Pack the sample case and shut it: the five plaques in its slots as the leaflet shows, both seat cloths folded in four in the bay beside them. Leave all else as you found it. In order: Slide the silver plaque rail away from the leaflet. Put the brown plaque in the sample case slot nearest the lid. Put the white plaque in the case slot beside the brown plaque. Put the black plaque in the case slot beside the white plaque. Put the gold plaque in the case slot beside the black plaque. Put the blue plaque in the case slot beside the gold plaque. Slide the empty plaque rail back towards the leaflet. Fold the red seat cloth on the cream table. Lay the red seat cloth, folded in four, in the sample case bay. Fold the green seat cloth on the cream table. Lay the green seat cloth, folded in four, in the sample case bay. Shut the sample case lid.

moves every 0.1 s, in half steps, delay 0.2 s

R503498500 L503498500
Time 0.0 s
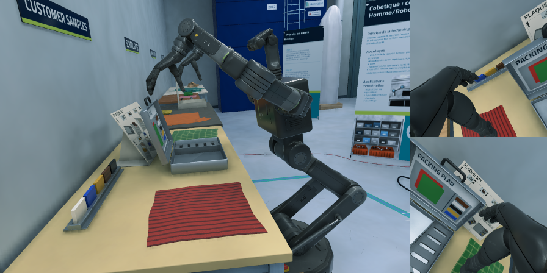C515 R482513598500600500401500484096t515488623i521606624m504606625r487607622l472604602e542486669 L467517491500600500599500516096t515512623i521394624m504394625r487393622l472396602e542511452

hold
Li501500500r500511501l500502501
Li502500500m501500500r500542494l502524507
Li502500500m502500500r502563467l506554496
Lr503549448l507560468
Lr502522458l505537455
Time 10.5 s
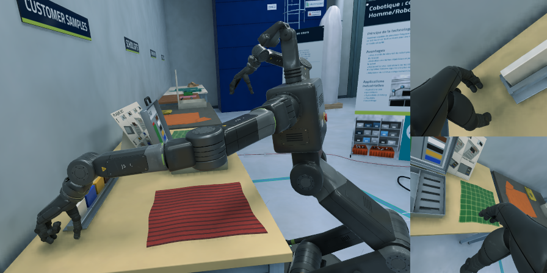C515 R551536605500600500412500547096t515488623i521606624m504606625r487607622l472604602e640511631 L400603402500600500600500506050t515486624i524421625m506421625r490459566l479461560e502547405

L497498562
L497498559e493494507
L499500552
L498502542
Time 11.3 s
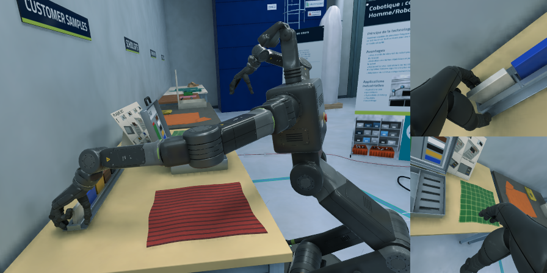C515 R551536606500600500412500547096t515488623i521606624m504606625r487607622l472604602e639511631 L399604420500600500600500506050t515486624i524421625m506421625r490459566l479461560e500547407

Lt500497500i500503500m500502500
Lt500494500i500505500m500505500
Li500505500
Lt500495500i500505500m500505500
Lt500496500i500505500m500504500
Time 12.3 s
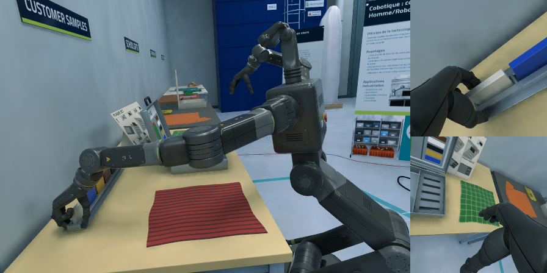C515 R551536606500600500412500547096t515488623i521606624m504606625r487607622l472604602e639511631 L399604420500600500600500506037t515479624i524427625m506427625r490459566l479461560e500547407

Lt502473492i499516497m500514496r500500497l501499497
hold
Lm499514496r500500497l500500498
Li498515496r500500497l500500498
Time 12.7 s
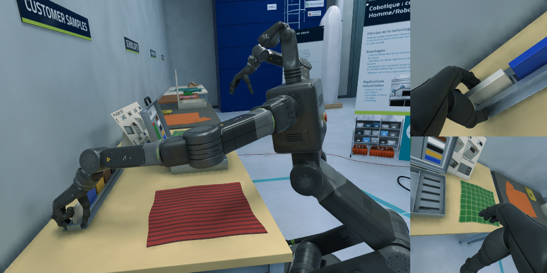C515 R551536606500600500412500547096t515488623i521606624m504606625r487607622l472604602e639511631 L399604420500600500600500506034t515477624i524428625m507428625r490459562l479460556e500547407

hold
Lt502472491r499499497l500499498
L503498494
L502498485
L504498469r500499499l500499499
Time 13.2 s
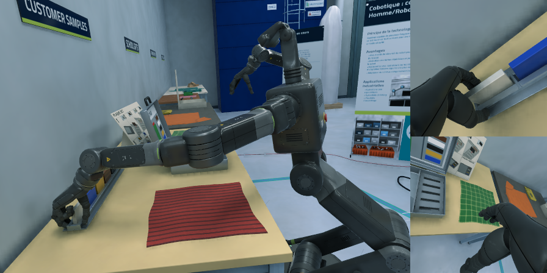C515 R551536606500600500412500547096t515488623i521606624m504606625r487607622l472604602e639511631 L399604420500600500600500506034t515478624i524428625m506428625r490459558l479460553e500547407

L505498452
L508498437
L506498432
L508498434
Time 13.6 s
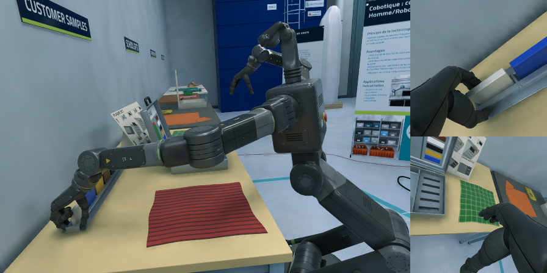C515 R551536606500600500412500547096t515488623i521606624m504606625r487607622l472604602e640511631 L399604417500600500600500505034t516478624i524428625m506428625r490458557l478459552e501547406

L506498438
L505498452t500486497i499508499m500507498
L504498469t500501500i500501500m500501500
Li500499500m500499500
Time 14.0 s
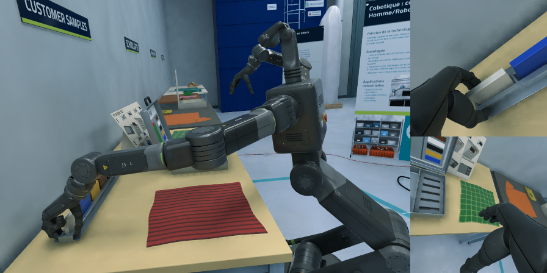C515 R551536606500600500412500547096t515488623i521606624m504606625r487607622l472604602e639511631 L400604406500600500600500506034t516478624i524428625m506428625r490458557l478459552e502547405

Lt499501500i500498500m500498500
L502496496500500500500t499501500i500498500m500498500
Lt499502500i500497500m500497500
Lt499507500i499493500m500494500r500502502l500501501
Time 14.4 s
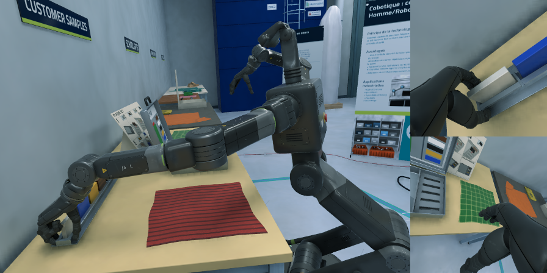C515 R551536606500600500412500547096t515488623i521606624m504606625r487607622l472604602e639511631 L400604402500600500600500506038t517480625i525427626m507427625r490458557l478459552e502547405

Lt499506500i499495500m500496500r500502506l501503503
Lt499503500l501502505
L501494501l500500504
L501478501r500500502l500500503
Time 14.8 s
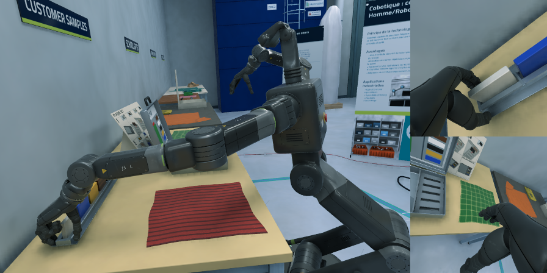C515 R551536605500600500412500547096t515488623i521606624m504606625r487607622l472604602e639511631 L400604401500600500600500506049t516485625i524421626m507421625r490460559l478460553e502547405

L501458501r500500502
L503440503r500500502l500500502
L502434509t500497500i500503500m500503500r500500503l500500502
L498440531503500500500t500491500i500509500m500509500r500500502
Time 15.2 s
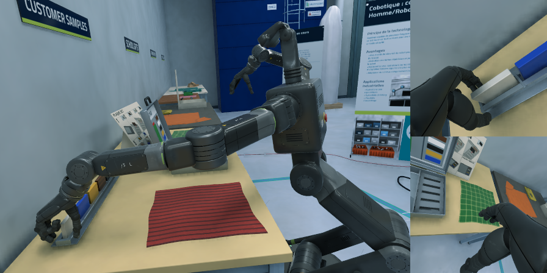C515 R551536605500600500412500547096t515488623i521606624m504606625r487607622l472604602e639511631 L400600401500600500600500506050t515486625i524420626m507421625r490460564l478461557e502546405

L496454558506500500500t500497500i500502500m500501500l501500501
L495472588508500500500t501488498i500506499m499505499r500500498l501500499e494486505
L495484605510500502500t500497500i500505500m500505500r500499500l501500500e491492508
L493490611510500502500t500497500m500505500r500500501
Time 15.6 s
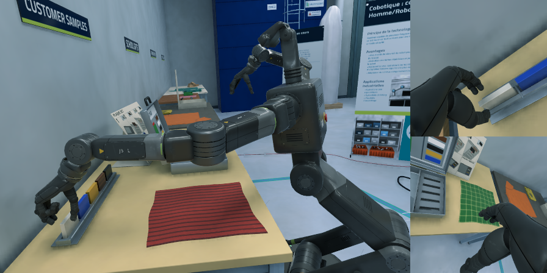C515 R551536605500600500412500547096t515488623i521606624m504606625r487607622l472604602e639511631 L400590407500600502600500506039t515480625i524426626m507427625r490460566l478461559e502544405

L491492613511500501500t500498500i500502500r500500501
L493492614511500501500t501484497i499507498m500507498r500500498l500500498
L494492613511500501500t500499500i500502500m500502500r500500499l499500500
L496492612511500501500t499504501i500499501m500499501r500500501l500500501
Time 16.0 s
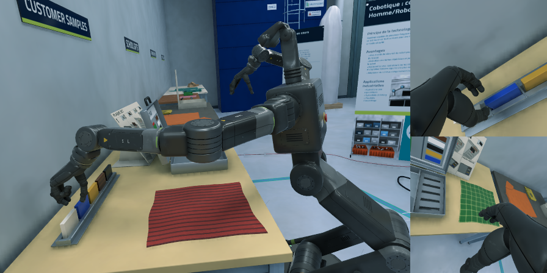C515 R551536606500600500412500547096t515488623i521606624m504606625r487607622l472604602e639511631 L398587428499600509600500506029t516475624i524431626m506431625r490460566l479461559e499543407

L494492613511500501500i501497501m500497501r500500501
L493492611511500501500e471498542
L491492613511500501500e469494547
L493490611510500502500
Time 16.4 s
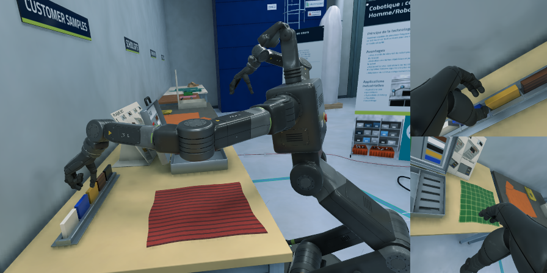C515 R551536606500600500412500547096t515488623i521606624m504606625r487607622l472604602e639511631 L397586450499599516600500506027t515474624i524432626m507432625r490460566l479461560e495544414

L495492605510498502500
L496492585508498500500
L497494559506500500500
L501496531
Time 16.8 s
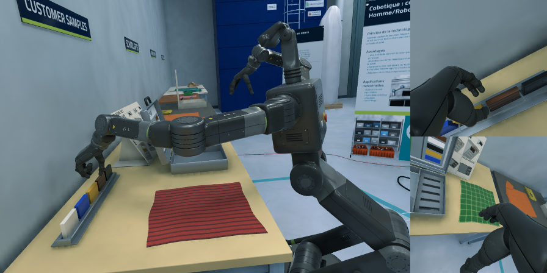C515 R551536606500600500412500547096t515488623i521606624m504606625r487607622l472604602e639511631 L395585472498597523600500507028t515475625i524432626m507432625r490460566l479461560e489543423

L502496511
hold
hold
hold
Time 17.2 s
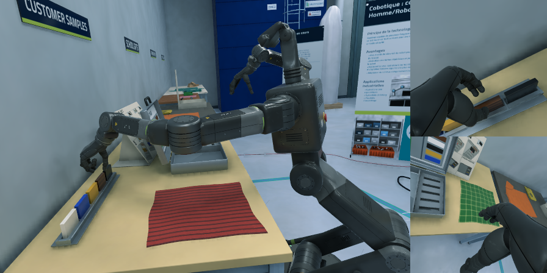C515 R551536606500600500412500547096t515488623i521606624m504606625r487607622l472604602e639511631 L395585481498597525600500507028t515475625i524432626m507432625r490460566l479461560e487544427

hold
hold
L501498499
L502498496
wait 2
L503496500
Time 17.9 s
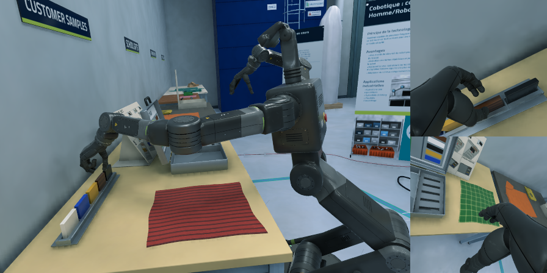C515 R551536606500600500412500547096t515488623i521606624m504606625r487607622l472604602e639511631 L395585480498597525600500507028t515475625i524432626m507432625r490460566l479461560e487544427

hold
L503502500
L500514500
L500526500t500494500i500506500m500505500
L500534500
L501536501t500494500i500506500m500505500
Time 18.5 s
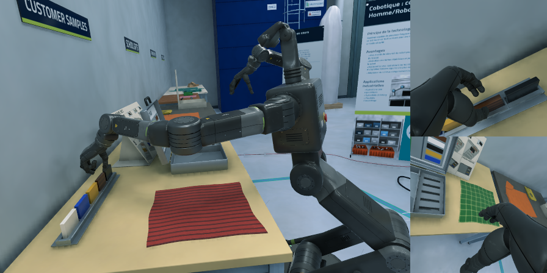C515 R551536606500600500412500547096t515488623i521606624m504606625r487607622l472604602e639511631 L395587480498597525600500507028t515475625i524432626m507432625r490460566l479461560e487544427

L501532501t500495500i500507500m500505500
L503522500t500495500i500506500m500505500
Lt500495500i500507500m500505500
Lt500499500i499502500m500505500
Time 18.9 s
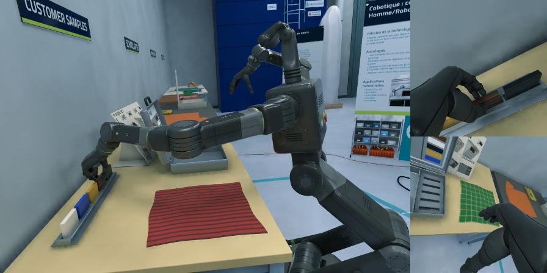C515 R551536606500600500412500547096t515488623i521606624m504606625r487607622l472604602e639511631 L394594480498597525600500507012t515467625i524441626m507439625r490460566l479461560e487547427

Lt500498499i499503499m500501499
Lt501491497i499505498m500502498r500500499l500500499
Lt501485495i499507497m499504497r500500497l500500497
Lt501483495i498509497m499506498l501500497
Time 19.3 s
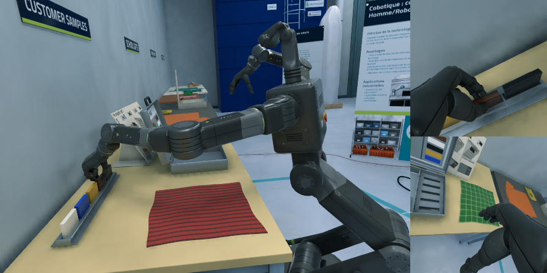C515 R551536606500600500412500547096t515488623i521606624m504606625r487607622l472604602e639511631 L395595480498597525600500507009t515467625i524443626m507442626r490460566l479461560e487548427

L501486499m499506498r500500497
L501468499r500500497l501499497
L500446500t502485495m500507497
L501430501r500500497l500500498
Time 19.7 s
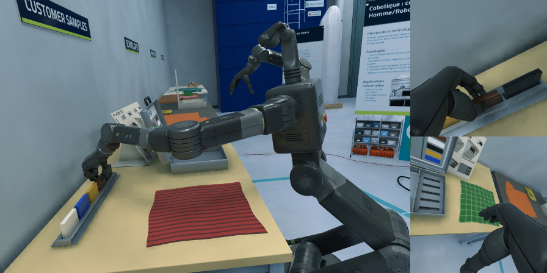C515 R551536606500600500412500547096t515488623i521606624m504606625r487607622l472604602e639511631 L395594480498597525600500507007t515465624i524443626m506442625r490460563l479461557e487547427

L511428501r500500497l500500498
L524428503e508472485
L551440503e516470464
L582454507r500499498l500499498e528480445
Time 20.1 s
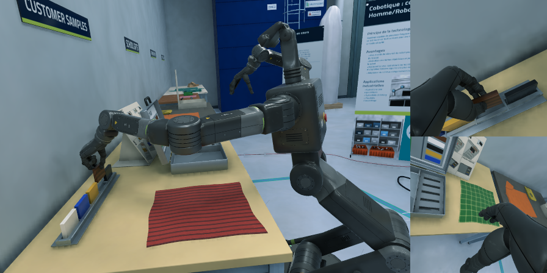C515 R551536606500600500412500547096t515488623i521606624m504606625r487607622l472604602e639511631 L395582481498597525600500507007t515465625i524443626m506442625r490460559l479460553e487544427

L606472507497500500500e536492438
L616474509497500500500e538494441
L618478509496500498500r499499499l500499499e537492448
L618480509
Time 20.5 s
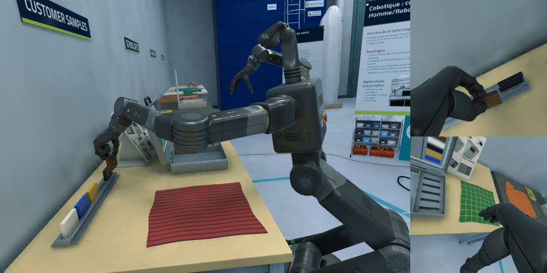C515 R551536606500600500412500547096t515488623i521606624m504606625r487607622l472604602e640511631 L411573482498597524600501507007t515465625i524443626m506442625r491459557l479459551e492540417

L617478510496502498500
L617478510r500498500
L620480516497500497500
L618480523497500497500
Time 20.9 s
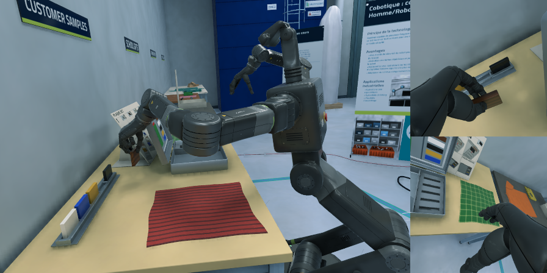C515 R551536606500600500412500547096t515488623i521606624m504606625r487607622l472604602e640510631 L434569483497598522600501507007t515465625i524443626m506442625r490458556l478458551e499539408

L611482537496500498500
L605484551496502498500
L594490569494502497500e458482552
L582494585494502497500e442476576
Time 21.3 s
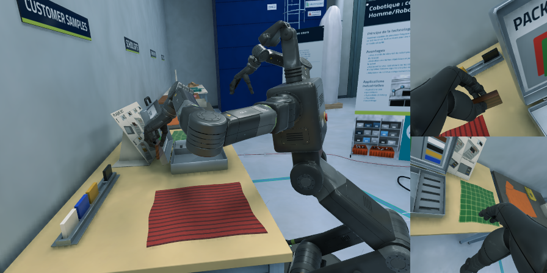C515 R551536606500600500412500547096t515488623i521606624m504606625r487607622l472604602e640510631 L456566488498598520600501507007t515465625i524443626m506442625r490457556l478458551e502538404

L563498600e434476600
L544502608496500498500
L528506615494500500500
L515510618
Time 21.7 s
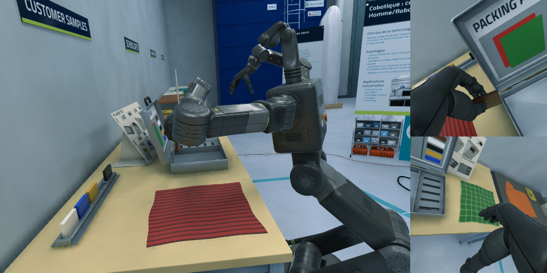C515 R551536606500600500412500547096t515488623i521606624m504606625r487607622l472604602e639511631 L471565504499599517600500506007t515465625i524443626m506442625r490457556l478458551e492534417

L501512618496500498500
L490514617e475494622
L484514614497502500500e486494615
L480514612e494496610
